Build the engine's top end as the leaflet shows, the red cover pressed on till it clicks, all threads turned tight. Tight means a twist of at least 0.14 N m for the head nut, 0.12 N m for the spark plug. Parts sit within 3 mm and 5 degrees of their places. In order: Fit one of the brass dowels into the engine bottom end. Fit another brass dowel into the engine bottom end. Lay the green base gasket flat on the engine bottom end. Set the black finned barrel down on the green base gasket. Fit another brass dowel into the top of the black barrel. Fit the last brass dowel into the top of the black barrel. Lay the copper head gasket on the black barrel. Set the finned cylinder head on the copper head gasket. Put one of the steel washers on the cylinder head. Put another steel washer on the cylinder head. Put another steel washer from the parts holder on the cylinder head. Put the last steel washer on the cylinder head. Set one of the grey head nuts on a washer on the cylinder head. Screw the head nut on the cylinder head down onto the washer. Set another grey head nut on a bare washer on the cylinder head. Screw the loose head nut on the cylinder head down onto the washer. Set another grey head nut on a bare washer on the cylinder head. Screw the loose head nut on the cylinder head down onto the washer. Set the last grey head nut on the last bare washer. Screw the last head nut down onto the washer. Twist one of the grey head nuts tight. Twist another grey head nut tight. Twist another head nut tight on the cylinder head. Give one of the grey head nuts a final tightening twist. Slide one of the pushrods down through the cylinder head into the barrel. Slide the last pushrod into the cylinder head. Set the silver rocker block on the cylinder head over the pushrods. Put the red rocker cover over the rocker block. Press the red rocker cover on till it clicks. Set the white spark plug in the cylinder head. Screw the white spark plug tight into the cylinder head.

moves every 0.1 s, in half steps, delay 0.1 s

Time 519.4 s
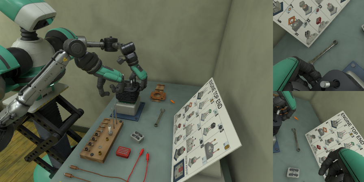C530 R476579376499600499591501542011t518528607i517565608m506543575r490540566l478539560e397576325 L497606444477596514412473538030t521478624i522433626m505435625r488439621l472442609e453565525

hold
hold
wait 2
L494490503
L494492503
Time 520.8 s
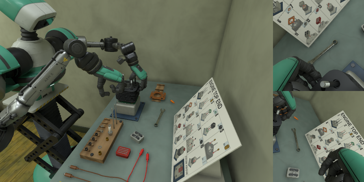C530 R476579375499600499591502542011t518528607i517565608m506543575r490540566l478539560e397576325 L497606444477596514412473538030t521478624i522433626m505435625r488439621l472442609e453565525

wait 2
L496494500
L494492499
hold
L494490501
L494488503
hold
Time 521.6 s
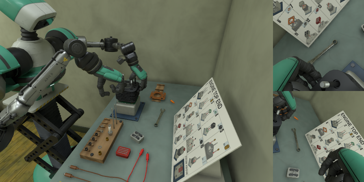C530 R476579376499600499591502542011t518528607i517565608m506543575r490540566l478539560e397576325 L497606444477596514412473538030t521478624i522433626m505435625r488439621l472442609e453565525

L498488500
L496486500
L496490500
L496492500
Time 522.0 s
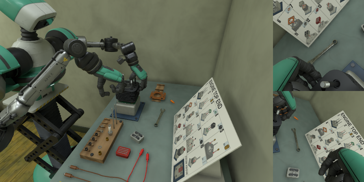C530 R476579375499600499591502542011t518528607i517565608m506543575r490540566l478539560e397576325 L497606444476596514412473538030t521478624i522433626m505435625r488439621l472442609e453565525

L498494500
hold
L496494500
L498492498
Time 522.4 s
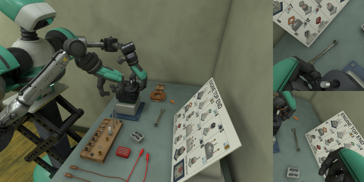C530 R476579376499600499591501542011t518528607i517565608m506543575r490540566l478539560e397576325 L497606444476596514412473538030t521478624i522433626m505435625r488439621l472442609e453565525

L498490496
L496490498
L496488496
L496488496
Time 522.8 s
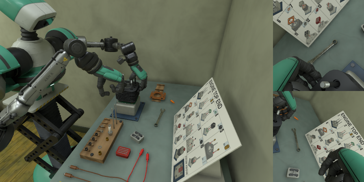C530 R476579376499600498591502542011t518528607i517565608m506543575r490540566l478539560e397576325 L497606444476596514412473538030t521478624i522433626m505435625r488439621l472442609e453565524

L494488497
L494486499
hold
L496490498
hold
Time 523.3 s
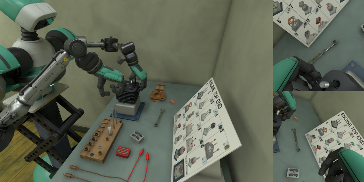C530 R476579376499600498591502542011t518528607i517565608m506543575r490540566l478539560e397576325 L497606444477596514412473538030t521478624i522433626m505435625r488439621l472442609e453565525

L498492498
hold
L498494498
L496492500
L492490501
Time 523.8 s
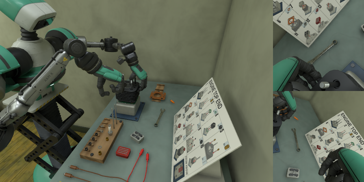C530 R476579376499600498591502542011t518528607i517565608m506543575r490540566l478539560e397576325 L497606444477596514412473538030t521478624i522433626m505435625r488439621l472442609e453565524

L492490503
L494490503
L494488503
L496488502
L498490502
L498492500
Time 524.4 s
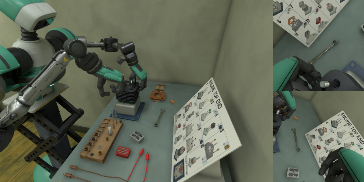C530 R476579375499600499591502542011t518528607i517565608m506543575r490540566l478539560e397576325 L497606444477596514412473538030t521478624i522433626m505435625r488439621l472442609e453565525

L496494500
hold
L496492504
L498490504
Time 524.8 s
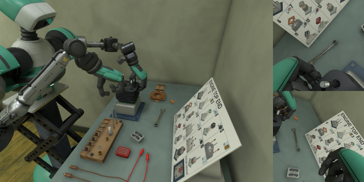C530 R476579376499600499591502542011t518528607i517565608m506543575r490540566l478539560e397576325 L497606444477596514412473538030t521478624i522433626m505435625r488439621l472442609e453565525

L498490502
L496492500
hold
L498494500
hold
L498492502
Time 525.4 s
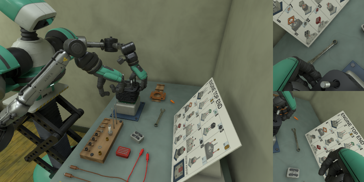C530 R476579376499600499591501542011t518528607i517565608m506543575r490540566l478539560e397576325 L497606444476596514412473538030t521478624i522433626m505435625r488439621l472442609e453565525

L498490502
L498490500
L498492500
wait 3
L500490500
L500488500
hold
L500490498
L498492498
hold
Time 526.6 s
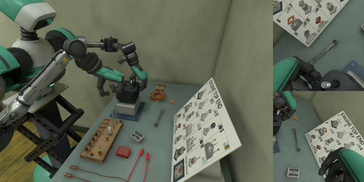C530 R476579376499600499591502542011t518528607i517565608m506543575r490540566l478539560e397576325 L498606444476596514412472538030t521478624i522433626m505435625r488439621l472442609e453565524

L500492498
L502490496
L500490496
L496490498
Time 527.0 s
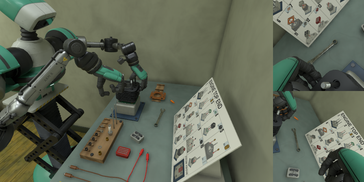C530 R475578376499600498591501542011t518528607i517565608m506543575r490540566l478539560e397576325 L498606444476596514412472538030t521478624i522433626m505435625r488439621l472442609e453565524

L496492500
hold
L498494500
hold
L496492496
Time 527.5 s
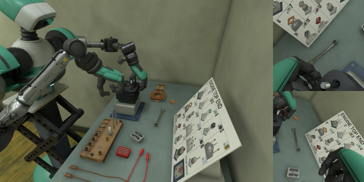C530 R476579375499600499591501542011t518528607i517565608m506543575r490540566l478539560e397576325 L498606444476596514412473538030t521478624i522433626m505435625r488439621l472442609e453566524

L495490494
L498490496
L496488496
L495488494
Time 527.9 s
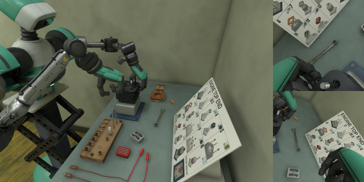C530 R476579376499600498591502542011t518528607i517565608m506543575r490540566l478539560e397576325 L497606444476596514412472538030t521478624i522433626m505435625r488439621l472442609e453566524

L495486494
L493484495
L494486497
L496488498
L496490498
L498492498
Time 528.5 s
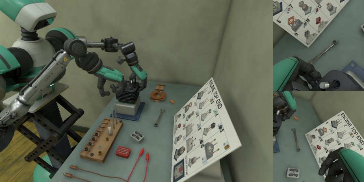C530 R476579376499600498591502542011t518528607i517565608m506543575r490540566l478539560e397576325 L497606444476596514412473538030t521478624i522433626m505435625r488439621l472442609e453565524

hold
L496492498
L492490497
L490488497
L492488499
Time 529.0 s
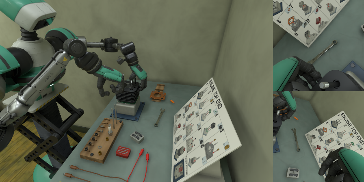C530 R476579376499600498591502542011t518528607i517565608m506543575r490540566l478539560e397576325 L497606444477596514412473538030t521478624i522433626m505435625r488439621l472442609e453566524

L490486499
L492486499
L496490498
L496492498
L496492498
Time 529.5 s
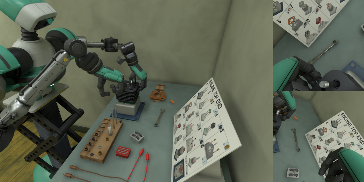C530 R476579376499600499591502542011t518528607i517565608m506543575r490540566l478539560e397576325 L497606444477596514412473538030t521478624i522433627m505435625r488439621l472442609e453566524

hold
L494492501
L494490503
L496490500
hold
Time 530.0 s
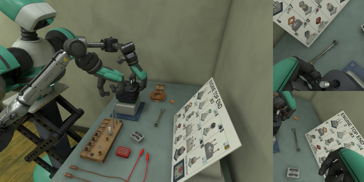C530 R476579375499600499591502542011t518528607i517565608m506543575r490540566l478539560e397576325 L497606444477596514412473538030t521478624i522432627m505434625r488439621l472442609e453566525

L496492500
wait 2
L496490502
L494490505
L493490507
L495488507
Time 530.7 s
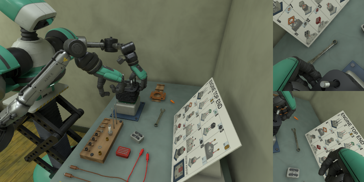C530 R476579375499600499591502542011t518528607i517565608m506543575r490540566l478539560e397576325 L497606444477596514412473538030t521478624i522432627m505434625r488439621l472442609e453566525

L496488502
L498490500
hold
L496492502
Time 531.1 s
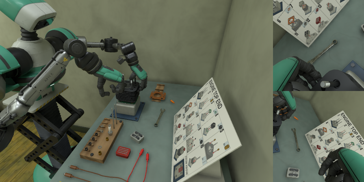C530 R476579376499600499591502542011t518528607i517565608m506543575r490540566l478539560e397576325 L497606444476596514412473538030t521478624i522432627m505434625r488439621l472442609e453566525

L498492502
L496494502
L496492504
L498490504
L498490502
hold
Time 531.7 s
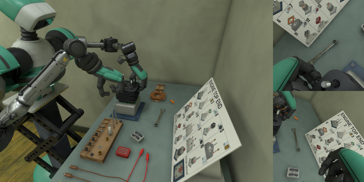C530 R476579375499600499591502542011t518528607i517565608m506543575r490540566l478539560e397576325 L498606445476596514412472538030t521478624i522433627m505434625r488439621l472442609e453566525

L498492502
hold
L498494502
L500492502
L500490504
hold
L498492502
hold
L498494500
hold
L500490502
hold
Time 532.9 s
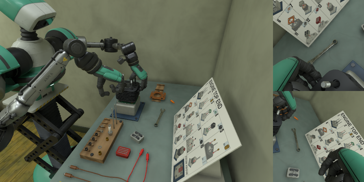C530 R476579376499600499591501542011t518528607i517565608m506543575r490540566l478539560e397576325 L498606445476596514412472538030t521478624i522433626m505435625r488439621l472442609e453566524

L500490500
hold
L500492500
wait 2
L504490498
hold
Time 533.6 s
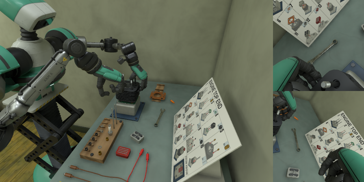C530 R475578376499600499591501542011t518528607i517565608m506543575r490540566l478539560e397576325 L498606445476596514412472538030t521478624i522433626m505435625r488439621l472442609e453566524

L504488498
L504486498
L502486498
L500488498
L500490498
L500492498
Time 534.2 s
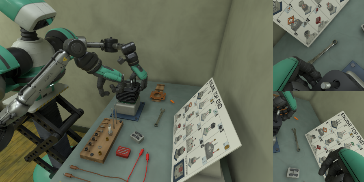C530 R476578376499600498591501542011t518528607i517565608m506543575r490540566l478539560e397576325 L498606444476596514412472538030t521478624i522433626m505435625r488439621l472442609e453566524

hold
L500490496
L501488494
hold
L499486492
L497486494
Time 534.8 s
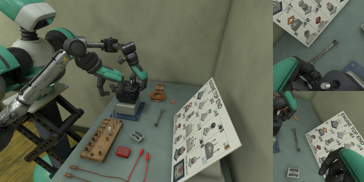C530 R475578376499600498591502542011t518528607i517565608m506543575r490540566l478539560e397576325 L498606444476596515412472538030t521478624i522433626m505435625r488439621l472442609e453566524

L498488496
L498490496
hold
L498492496
hold
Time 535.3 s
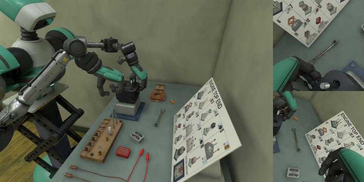C530 R476578376499600498591501542011t518528607i517565608m506543575r490540566l478539560e397576325 L497606444476596514412473538030t521478624i522433626m505435625r488439621l472442609e453566524

L493490495
L493488493
hold
L491486493
L492486497
L494490499
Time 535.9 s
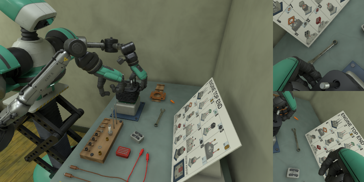C530 R476579376499600498591502542011t518528607i517565608m506543575r490540566l478539560e397576325 L497606444477596514412473538030t521478624i522433627m505435625r488439621l472442609e453566524

hold
L496492496
hold
L492490499
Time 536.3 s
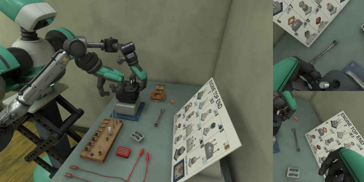C530 R476578376499600498591501542011t518528607i517565608m506543575r490540566l478539560e397576325 L497606444477596514412473538030t521478624i522433626m505435625r488439621l472442609e453566524

L490488499
L490490497
hold
hold
L492488497
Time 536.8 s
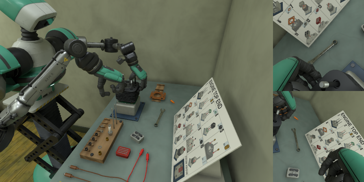C530 R476579376499600498591502542011t518528607i517565608m506543575r490540566l478539560e397576325 L497606444477596514412473538030t521478624i522432627m505434625r488439621l472442609e453566524

L494486497
L494484499
L496482498
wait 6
L498484498
L500486498
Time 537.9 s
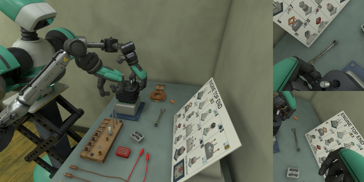C530 R476579376499600499591502542011t518528607i517565608m506543575r490540566l478539560e397576325 L497605444477596514412473538030t521478624i522432627m505434625r488439621l472442609e453566524

L500488498
L498490500
L498492500
L498494500
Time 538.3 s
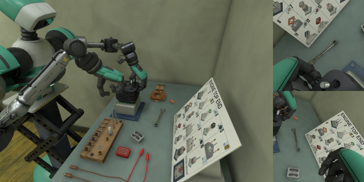C530 R476579376499600499591502542011t518528607i517565608m506543575r490540566l478539560e397576325 L497606444477596514412473538030t521478624i522433627m505435625r488439621l472442609e453566524

L498496498
L498486498
hold
hold
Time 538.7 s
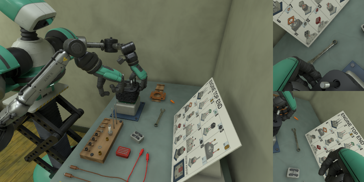C530 R476579376499600498591502542011t518528607i517565608m506543575r490540566l478539560e397576325 L497606444476596514412472538030t521478624i522433627m505435625r488439621l472442609e453566524

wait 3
L498488498
hold
hold
L500488498500498504500
L500488500
hold
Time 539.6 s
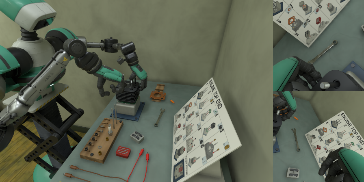C530 R476579376499600498591502542011t518528607i517565608m506543575r490540566l478539560e397576325 L497606444477596514411473538030t521478624i522433627m505435625r488439621l472442609e453566524

L498488502503498506500
hold
L496488500
L494488499501502506500
hold
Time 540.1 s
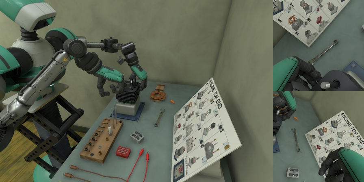C530 R476579375499600499591502542011t518528607i517565608m506543575r490540566l478539560e397576325 L497606444476596514411473537030t521478624i522433627m505434625r488439621l472442609e453566524

L496490496
L496488496501502506500
L498488496
hold
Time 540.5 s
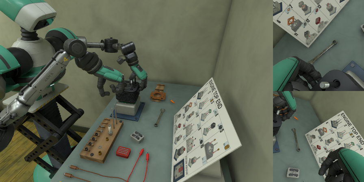C530 R476579376499600498591502542011t518528607i517565608m506543575r490540566l478539560e397576325 L497606444476596514412473539030t522478624i522432627m505435625r488439621l472442609e453566524

L500488496
L500488498
L500488500
L498488502500498504500
hold
L496488502
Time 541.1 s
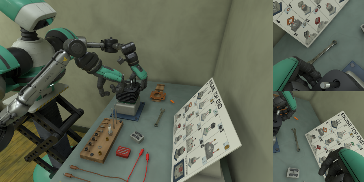C530 R476579376499600499591502542011t518528607i517565608m506543575r490540566l478539560e397576325 L497606444476596514412473539030t522478624i522433627m505435625r488439621l472442609e453566524

L494488501503498506500
L494488499
L494488497501498506500
L496488496
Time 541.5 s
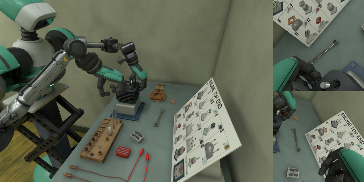C530 R476579375499600499591502542011t518528607i517565608m506543575r490540566l478539560e397576325 L497606444476596514412473538030t521478624i522433627m505434625r488439621l472442609e453566524

L498488498
L500488498
hold
L500488498502502504500
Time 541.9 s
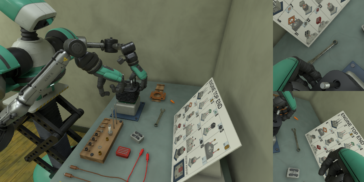C530 R476579376499600498591502542011t518528607i517565608m506543575r490540566l478539560e397576325 L497606444476596514412473538030t521478624i522433627m505435625r488439621l472442609e453567524

L500488500
L498488502501502506500
hold
L494488501
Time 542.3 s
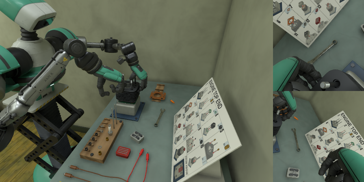C530 R476579375499600499591502542011t518528607i517565608m506543575r490540566l478539560e397576325 L498606444476596515412472539030t522478624i522432627m505435625r488439621l472442609e453566524

hold
L494488499
L494488497
L496488498
L498488498501498506500
L498488500
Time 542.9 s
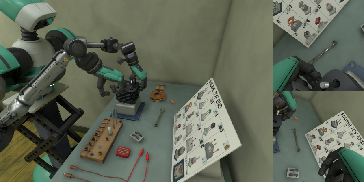C530 R476579376499600498591502542011t518528607i517565608m506543575r490540566l478539560e397576325 L497606444477596514412473539030t522478624i522432627m505435625r488439621l472442609e453567524

hold
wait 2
L500490500
hold
L500490500502498504500
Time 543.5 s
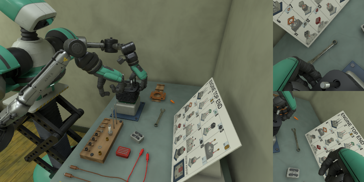C530 R476579376499600499591502542011t518528607i517565608m506543575r490540566l478539560e397576325 L497606444476596514412472539030t521478624i522433627m505435625r488439621l472442609e453567524

L500490502502496504500
hold
hold
L498492500501500506500
